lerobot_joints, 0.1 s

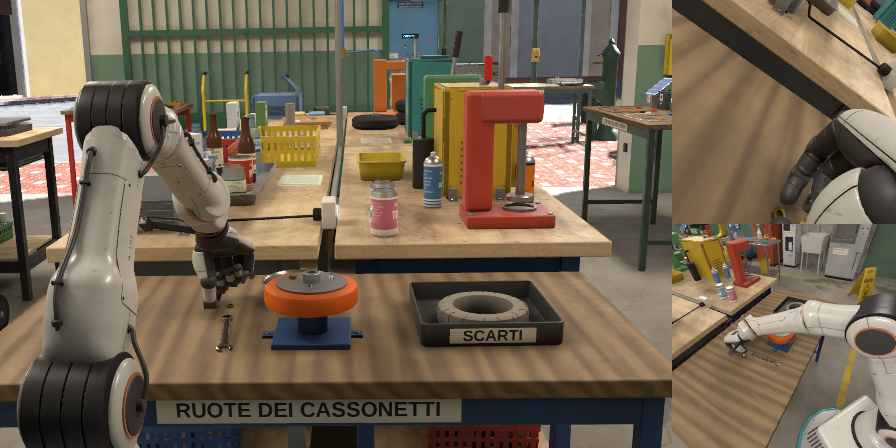R joints -30 26 94 -7 23 -4, 664 373 6, 3 2 -100, 87 49 4, 4, tips 24 48 155, 25 85 157, 9 61 105, -14 57 94, -30 56 85. Torso joints 384. Base. Camera -448 -709 523, 80 56 -22, 57 -82 -2
{"j1.pos": -30.0, "j2.pos": 26.0, "j3.pos": 94.3, "j4.pos": -7.0, "j5.pos": 23.5, "j6.pos": -4.1, "grip.pos": 3, "thumb_x.pos": 24.2, "thumb_y.pos": 47.8, "thumb_z.pos": 154.9, "index_x.pos": 25.3, "index_y.pos": 85.3, "index_z.pos": 157.1, "middle_x.pos": 8.9, "middle_y.pos": 61.5, "middle_z.pos": 105.3, "ring_x.pos": -13.8, "ring_y.pos": 56.7, "ring_z.pos": 93.8, "little_x.pos": -30.4, "little_y.pos": 55.8, "little_z.pos": 84.7, "t1.pos": 383.9, "forward.pos": 0.0, "left.pos": 0.0, "turn_left.pos": 0.0}

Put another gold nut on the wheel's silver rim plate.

{"j1.pos": -30.4, "j2.pos": 26.6, "j3.pos": 94.6, "j4.pos": -9.6, "j5.pos": 22.6, "j6.pos": -0.1, "grip.pos": 3, "thumb_x.pos": 24.6, "thumb_y.pos": 48.2, "thumb_z.pos": 154.9, "index_x.pos": 25.2, "index_y.pos": 84.9, "index_z.pos": 157.0, "middle_x.pos": 8.8, "middle_y.pos": 61.7, "middle_z.pos": 105.7, "ring_x.pos": -13.8, "ring_y.pos": 56.6, "ring_z.pos": 93.2, "little_x.pos": -30.6, "little_y.pos": 55.9, "little_z.pos": 84.3, "t1.pos": 383.9, "forward.pos": 0.0, "left.pos": -0.1, "turn_left.pos": 0.0}
